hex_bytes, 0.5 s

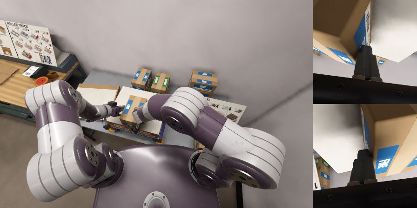R -71 674 358, -4 86 51, -98 -14 16, 0. L -201 676 392, 44 71 55, -88 22 42, 0. Base. Head 0 58. Camera 946, 0 85 53, 100 0 0

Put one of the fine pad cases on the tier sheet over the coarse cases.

7E876D7B6800800800FFF7E28957A7800800800FFF800800800800800
